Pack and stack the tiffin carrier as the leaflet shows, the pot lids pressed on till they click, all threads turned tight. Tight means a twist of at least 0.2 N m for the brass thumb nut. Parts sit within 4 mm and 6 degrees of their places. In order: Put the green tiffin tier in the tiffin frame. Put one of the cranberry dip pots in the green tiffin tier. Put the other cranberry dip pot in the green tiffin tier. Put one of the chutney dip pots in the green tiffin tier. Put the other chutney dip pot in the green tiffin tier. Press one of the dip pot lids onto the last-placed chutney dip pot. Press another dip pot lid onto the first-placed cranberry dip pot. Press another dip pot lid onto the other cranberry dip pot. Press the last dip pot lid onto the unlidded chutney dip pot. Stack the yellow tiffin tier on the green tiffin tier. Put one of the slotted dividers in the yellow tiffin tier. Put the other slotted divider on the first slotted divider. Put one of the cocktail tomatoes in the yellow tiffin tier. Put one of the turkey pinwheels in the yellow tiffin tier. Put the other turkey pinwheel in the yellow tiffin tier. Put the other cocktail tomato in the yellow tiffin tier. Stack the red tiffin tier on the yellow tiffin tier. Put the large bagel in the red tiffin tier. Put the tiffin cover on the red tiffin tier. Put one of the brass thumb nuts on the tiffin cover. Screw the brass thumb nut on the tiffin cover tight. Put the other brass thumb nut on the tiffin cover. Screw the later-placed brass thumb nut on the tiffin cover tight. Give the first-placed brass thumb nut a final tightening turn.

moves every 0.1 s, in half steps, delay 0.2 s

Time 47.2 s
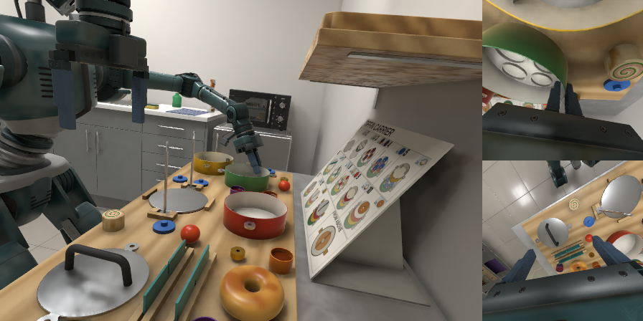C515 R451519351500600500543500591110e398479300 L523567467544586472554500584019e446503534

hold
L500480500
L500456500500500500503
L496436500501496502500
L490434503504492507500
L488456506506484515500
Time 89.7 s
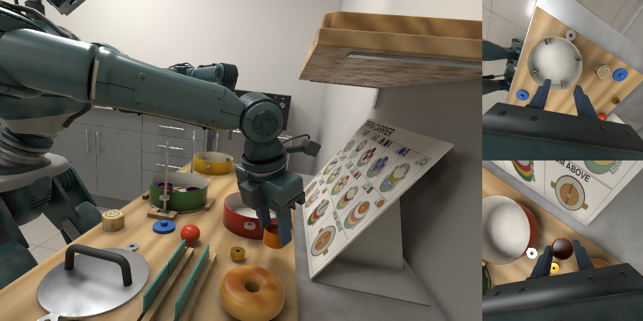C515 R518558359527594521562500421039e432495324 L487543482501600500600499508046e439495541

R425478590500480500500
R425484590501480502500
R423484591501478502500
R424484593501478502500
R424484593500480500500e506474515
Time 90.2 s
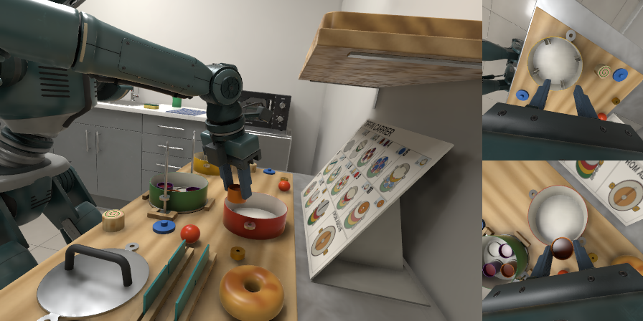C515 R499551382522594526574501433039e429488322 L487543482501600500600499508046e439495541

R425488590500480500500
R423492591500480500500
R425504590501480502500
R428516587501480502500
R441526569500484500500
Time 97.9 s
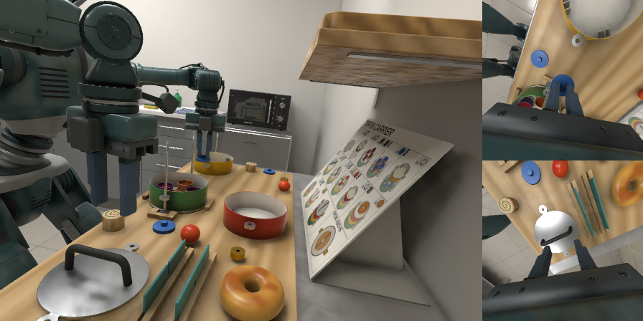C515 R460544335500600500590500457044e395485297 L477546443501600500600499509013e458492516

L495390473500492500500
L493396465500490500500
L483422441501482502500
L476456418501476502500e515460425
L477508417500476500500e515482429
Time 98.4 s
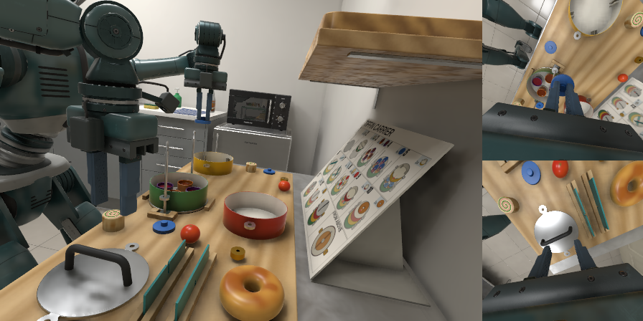C515 R460545335500600500590500457044e395485297 L474520434501600500598499518013e459480507

L481554433500480500500e515510447
L487592457498488501500e517536471
L493606477497494499500e514544488
L495612487497496499500
L495608491500496500500
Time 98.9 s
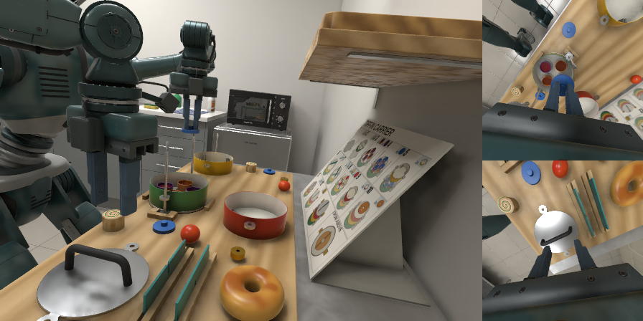C515 R460545335500600500590500457044e395485297 L470533419501600500595499532013e463483495

L497592495
L499572498
L500546500
L500526500
hold
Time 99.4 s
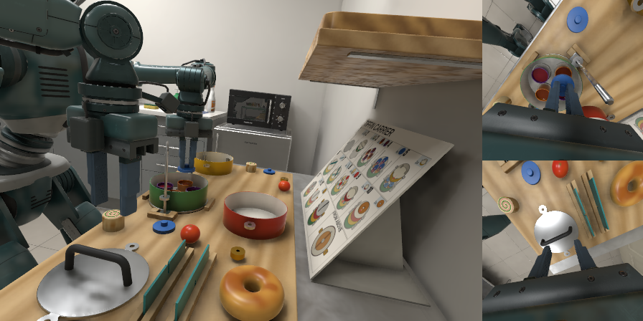C515 R460545335500600500590500457044e395485297 L469555418501600500594499534013e465494493

L500502500
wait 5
L499510507
L496520513
L497526511
L497524504
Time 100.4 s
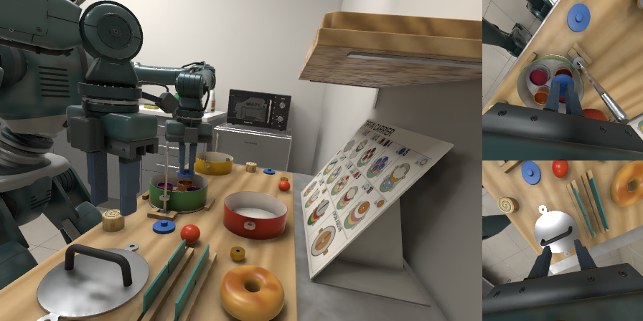C515 R460545335500600500590500457044e395485297 L469557419501600500594499534013e465495494

hold
L500504500
L500500500
hold
L500502500
L500506500
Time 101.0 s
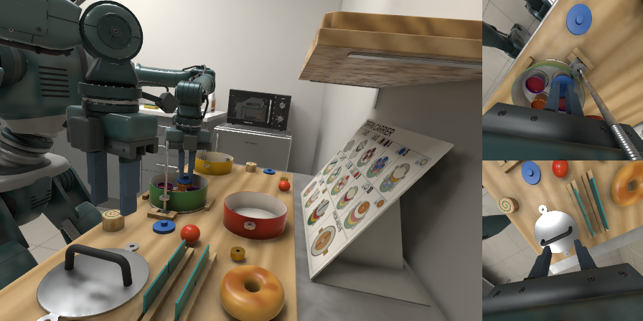C515 R460545335500600500590500457044e395485297 L469561420501600500594499534013e465497495

L500510500e501498493
L499512498
L500514500
L498514501
hold
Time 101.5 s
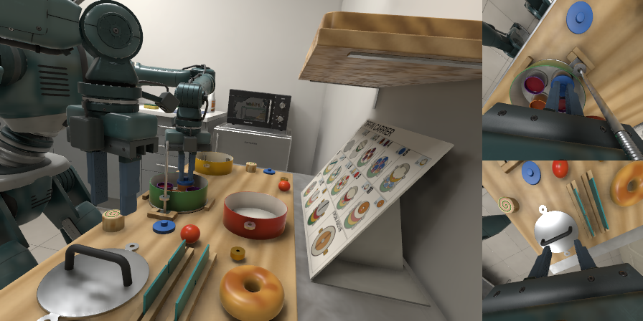C515 R460545335500600500590500457044e395485297 L469563420501600500594499534013e465497494

hold
L500512500
L500516500
L500520500
L500522500500500500500
L500522500
L501520502
L501512502
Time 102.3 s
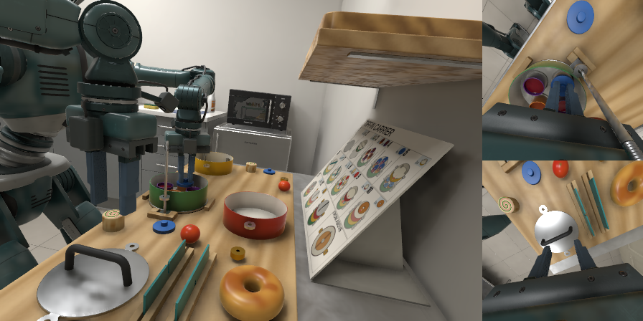C515 R460545335500600500590500457044e395485297 L469563420501600500594498534013e465497494

L501502502
L500496500
L500490500
hold
hold
hold
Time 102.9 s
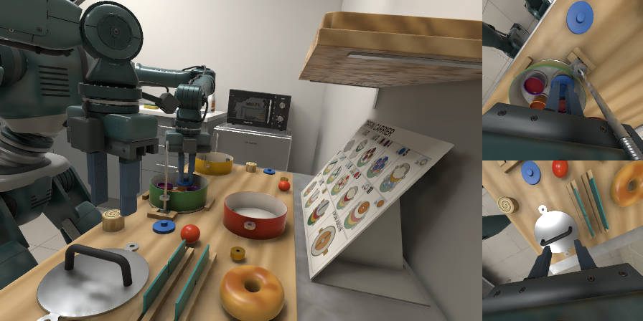C515 R460545335500600500590500457044e395485297 L469562420501600500594499534013e465497494

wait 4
L500504500
L500508500500500500511
hold
hold
hold
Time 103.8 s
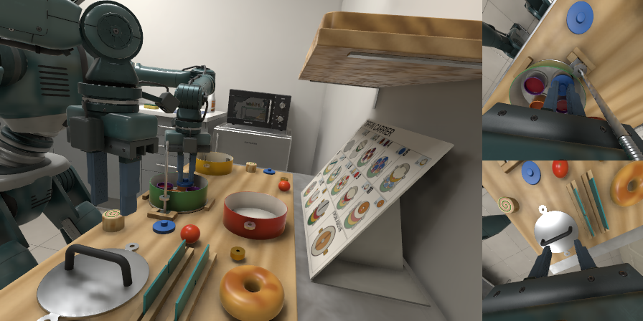C515 R460545335500600500590500457044e395485297 L469563420501600500594499534024e465497494

L500498500
L500478500
L500452500
L500422500
L501400502500500500506e493444504
L500388504
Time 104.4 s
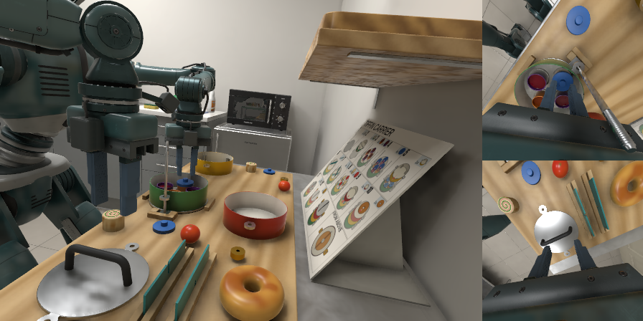C515 R460545335500600500590500457044e395485297 L469554420501600500594499534024e465493495

L499384507500498500500
L497386513500496500500
L493396522500494500500
L485438546501488502500
L477490568501480502500e479492565
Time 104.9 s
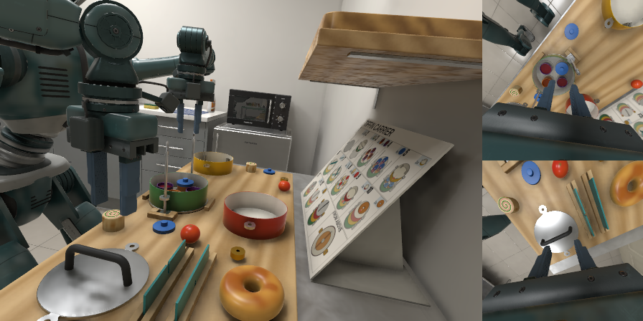C515 R460545335500600500590500457044e395485297 L468525422501600500593499536030e462479498

L478548570500480500500e482518570
L481586555500486500500e487534558
L483606545501488502500e493550547
L484608542501488502500e492550540
L484608542500488500500e490552537
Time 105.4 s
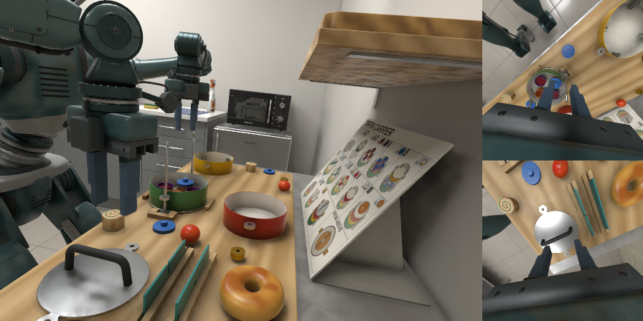C515 R460545335500600500590500457044e395485297 L463537437501600500587499549030e458484513

L487604540500490500500
L490588532500492500500
L491570522500494500500
L493546513
L498526505
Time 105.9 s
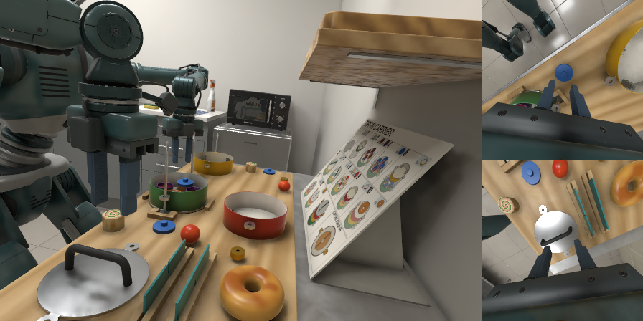C515 R460545335500600500590500457044e395485297 L460561446501600500583499556030e456497521

L500510500
hold
L500500500
hold
hold
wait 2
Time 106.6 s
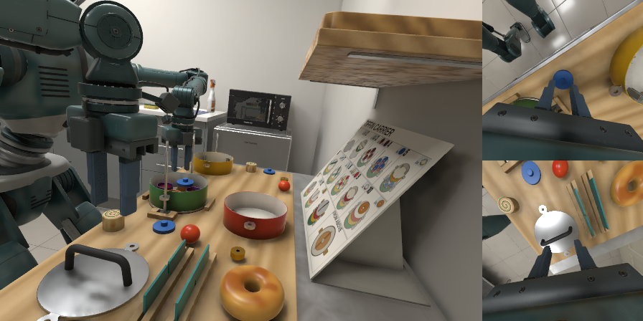C515 R460545335500600500590500457044e395485297 L460565447501600500582499557030e455498521

L501518502502498499500
L501534502
L501536502
L500524500
L500512500
L500504500
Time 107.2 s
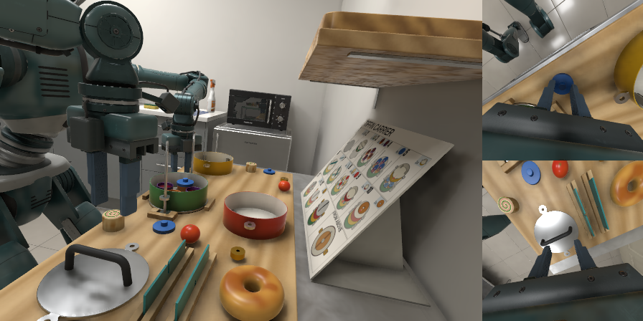C515 R460545335500600500590500457044e395485297 L460571447501600501582498557030e456502521

L500502500500500500471
hold
hold
hold
L501502502
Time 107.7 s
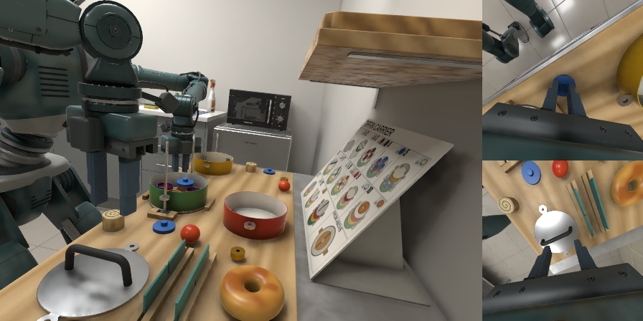C515 R460545335500600500590500457044e395485297 L460571447501600501582499557014e456502521

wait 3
L501480502
L502456499
L506426490500498500500e502458495
L509408482500496500500e504446487
L512394476500496500500
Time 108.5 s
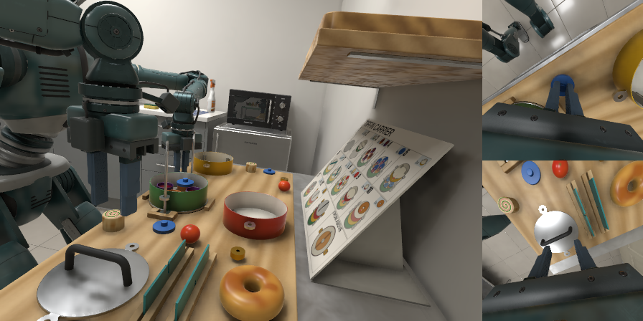C515 R460545335500600500590500457044e395485297 L460566447501600501582498557013e456497521

L513392473500496500500
L514392470500494500500
L514392470500494500500
L516394469500494500500
L517402464500494500500e504446460
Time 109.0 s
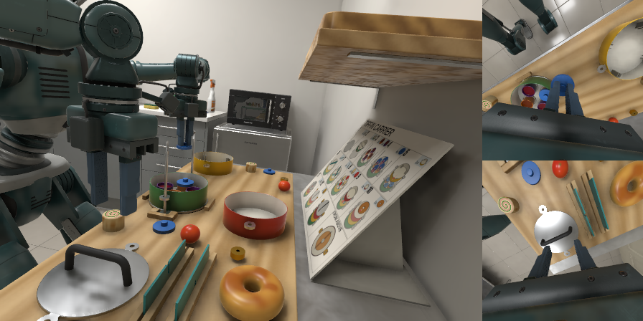C515 R460545335500600500590500457044e395486297 L463538440502600501579498561013e457484515

L528432441500490500500
L536468418500486500500
L539518414500484500500
L536558425500486500500
L530586440497488499500
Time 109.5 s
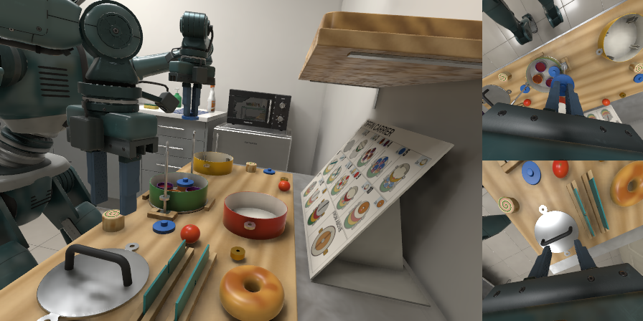C515 R460545335500600500590500457044e395485297 L470521426501600501573498568013e461476498

L525600449497490499500
L522604455499490498500e515544454
L520600456500492500500e511544456
L515586468499494498500e508540464
L510570479499496498500e505534479
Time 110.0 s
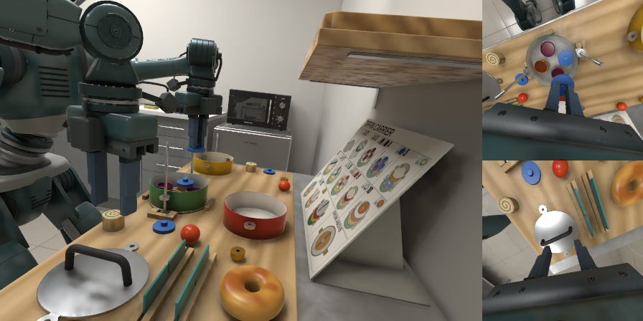C515 R460545335500600500590500457044e395485297 L476543411501600501566499575013e465487484

L504546491
L501526497
L500512500
hold
hold
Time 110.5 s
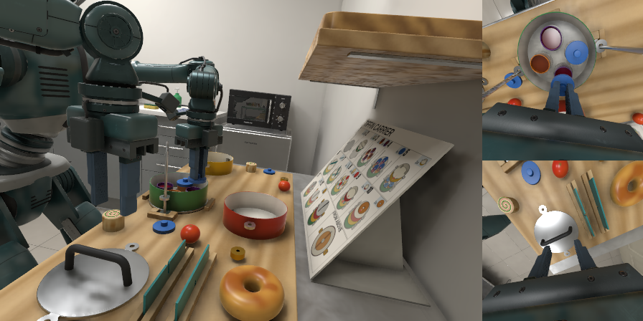C515 R460545335500600500590500457044e395485297 L478556407501600501564499577013e466492481

L500500500
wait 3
L494510505
L487518509
L488524508
L496524505
L500516500
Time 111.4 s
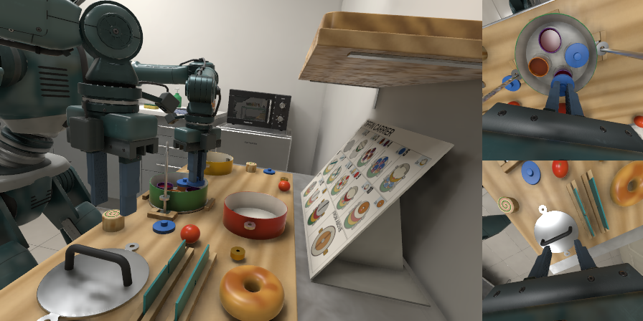C515 R460545335500600500590500457044e395485297 L477558408501600501564498577013e466494482

hold
hold
hold
L500506500
L500512500
L501514502
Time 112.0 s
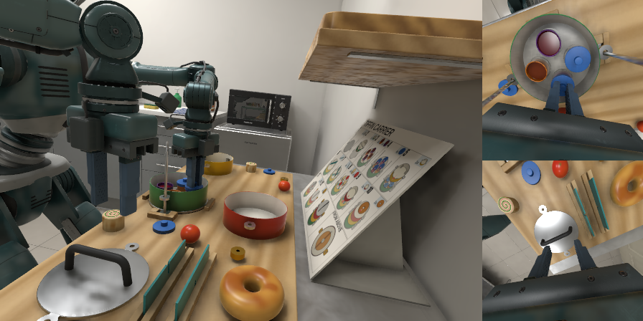C515 R460545335500600500590500457044e395485297 L477561408501600501564499577013e466495482

L501512502
L500508500
hold
hold
L500512500
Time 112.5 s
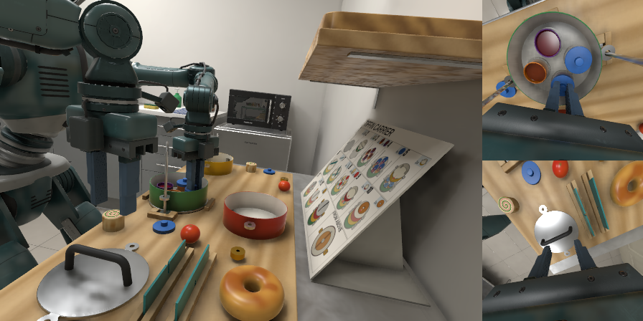C515 R460545335500600500590500457044e395485297 L477563408501600501564499577013e466496482

L500516500
L501520502
L501524502
hold
L501520502
L501512502
L501502502
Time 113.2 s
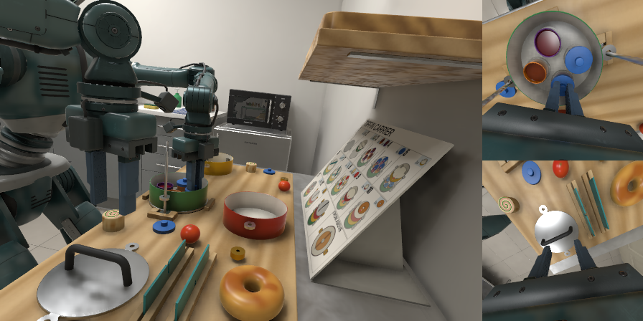C515 R460545335500600500590500457044e395485297 L477563408502600500564499577013e466496482

L500496500
L500492500
L500490500
hold
hold
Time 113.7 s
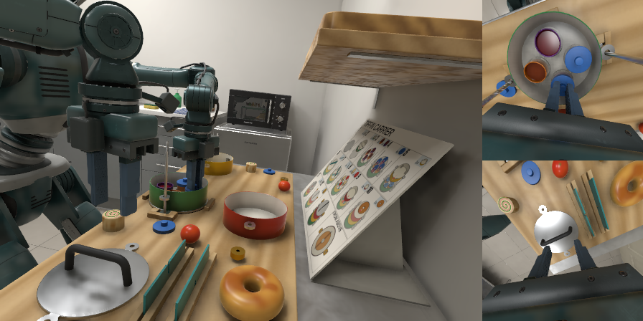C515 R460545335500600500590500457044e395485297 L477562408501600501564499577013e466496482

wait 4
R503510519500500500485 L500506500
R508520541 L500510500500502500511
R513532568
R515538585 L500498500500500500500
R516544596 L500480500
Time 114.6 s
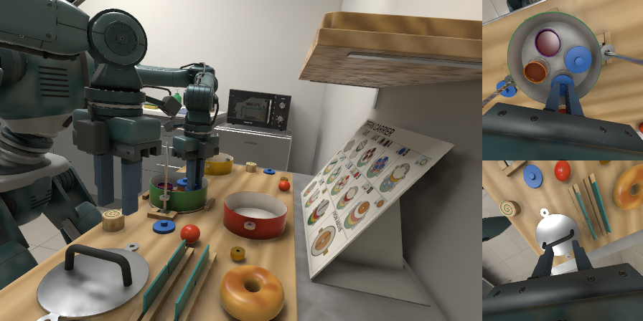C515 R461547340500600500590500457029e401485300 L477563408501600501565499576020e466496482

R517546599 L499458503e498474505
R517546599 L503434514e496460518
R516544593e570506556 L504420529e494456532
R513540577 L508416550e491458548
R511534555 L508416563e487458561
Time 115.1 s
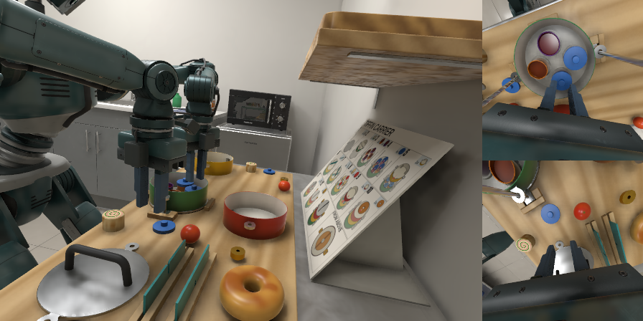C515 R465559365500600499590500457029e419487312 L477553410501600501565498576024e466489485

R506526529 L510420571
R502518508 L510422571
R500510500 L511430578
L511444582
L514480592
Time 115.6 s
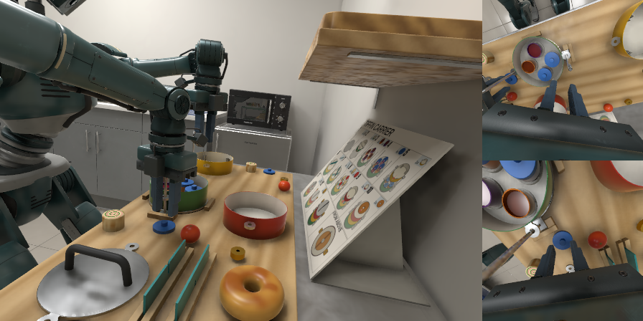C515 R467566374500600500590500457029e425489317 L479532427501600500565499576024e461481502

L512512597e468512582
L513530604e464520582
L513532604e461524577
L515534603e457528574
L514532601e453524570
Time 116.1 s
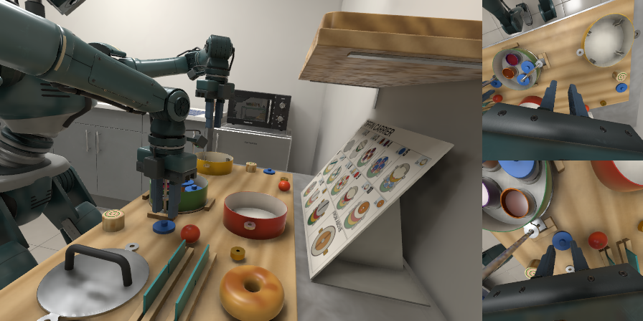C515 R467566374500600500590500457029e425489317 L483531452501600500565499576024e452484523

L513530599
L511530596
L510530576
L507528553
L504522525
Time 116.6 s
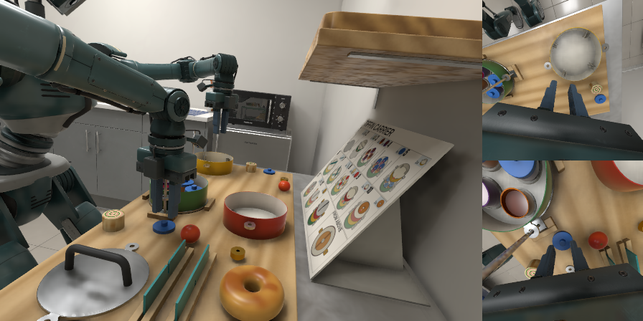C515 R467566374500600500590500457029e425489317 L486539477501600500565499576024e440491539

L500516509
hold
L500502500
hold
hold
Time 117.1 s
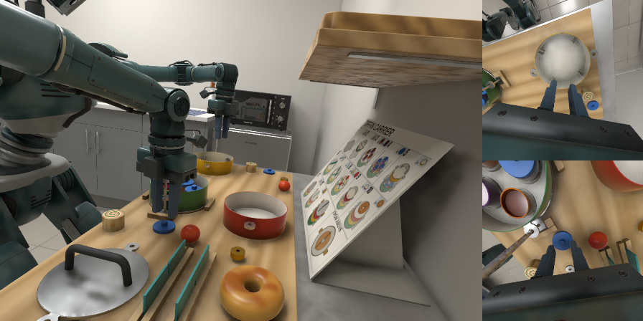C515 R467566374500600500590500457029e425489317 L487543482501600501565499576024e439492540

R499518498501500502500
R499534498
R499536498
R500524500
hold
R500504500
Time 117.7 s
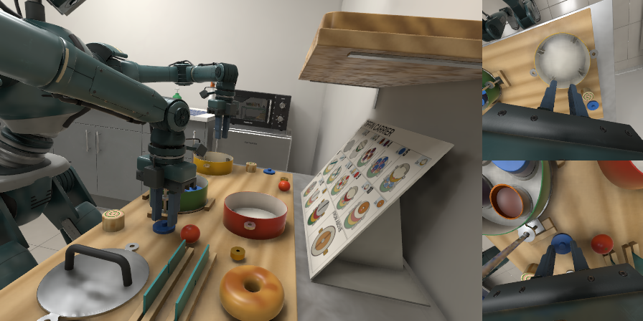C515 R467572374499600500590501457029e426492317 L487543482501600501565499576024e439492540

hold
R500502500500500500471
hold
hold
hold
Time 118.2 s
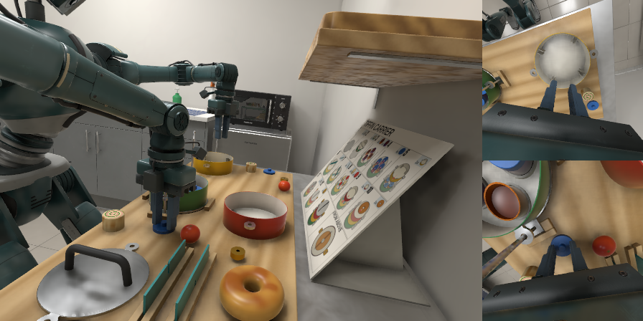C515 R467572374500600500590500457018e426492317 L487543482501600501565499576024e439492540

hold
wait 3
R500482500
R498456501
R500424504500502500500 L500500500
R497406506500504500500
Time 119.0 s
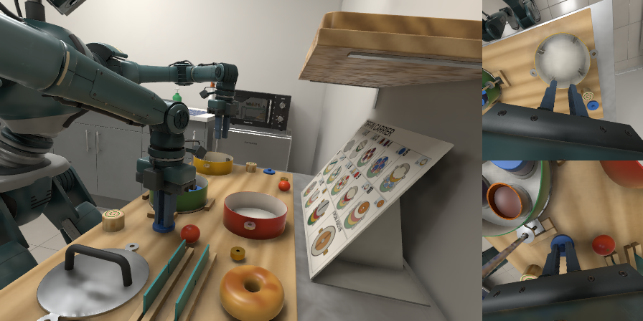C515 R467568374500600500590500457012e425491317 L487543482501600501565499576024e439492540

R497394511500506500500e488446502
R494392514500508500500e490446507
R493390517501510502500e492450511
R494392519501510502500e491450514
R493394522500512500500
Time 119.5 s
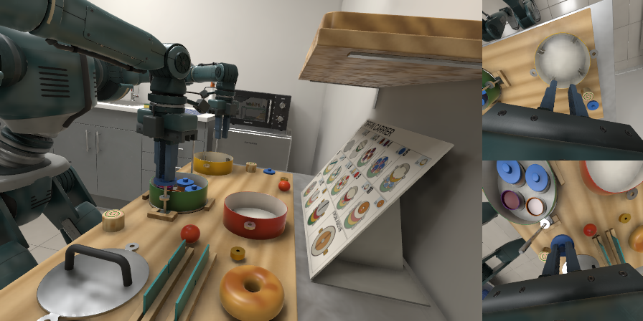C515 R466542377500600500588500452012e422478317 L487543482501600501565499576024e439492540

R491402527500514500500
R486432539500524500500
R485468549499532503500
R482492557498538501500
R482506561500538500500
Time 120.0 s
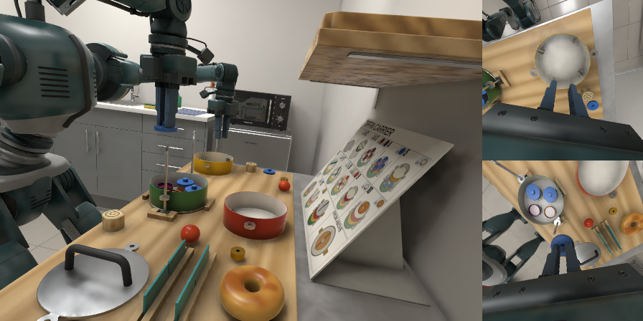C515 R463522385500600500578500437012e422467323 L487543482501600501565499576024e439492540

R481534559502536499500
R482560557503534501500e525500535
R484584551500532500500
R485594549500532500500
R484598547500530500500
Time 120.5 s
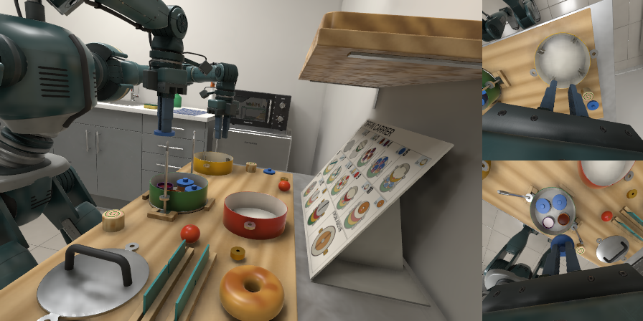C515 R459532400500600500554500416012e429466333 L487543482501600501565499576024e439492540

R486594543502528499500
R489580535502520499500
R493562522502514499500
R498540510
R499524503500502500500
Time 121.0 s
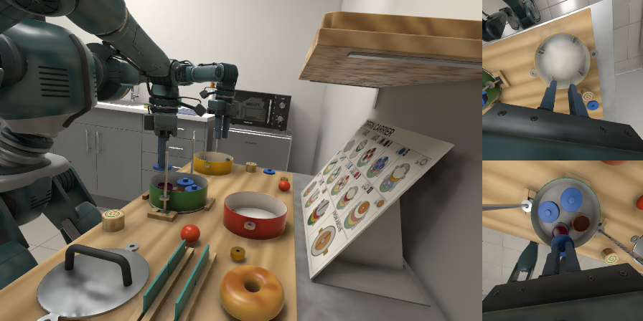C515 R456554410500600501535501406012e437474342 L487543482501600501565499576024e439492540

R500510500
hold
R500500500
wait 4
R507510501
R513520503
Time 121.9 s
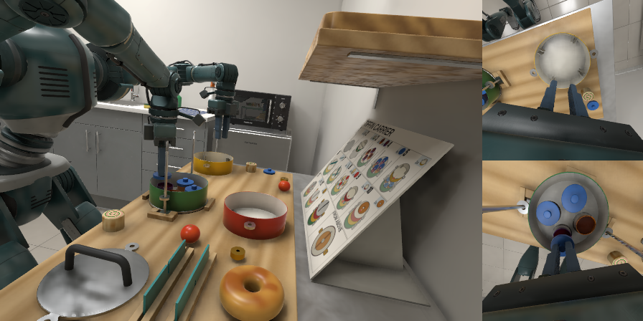C515 R455557410500600501534501406012e438475343 L487543482501600501565499576024e439492540

R510524502
R505522502499500498500
R501514502
hold
hold
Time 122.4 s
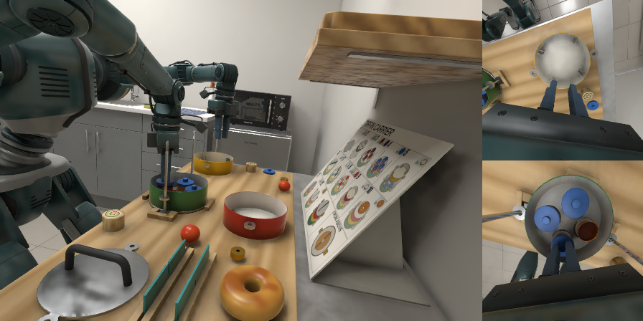C515 R457562411500600500534500406012e439478345 L487543482501600501565499576024e439492540

hold
R501504497
R501510497
R499514498
R500514500
R499516498
hold
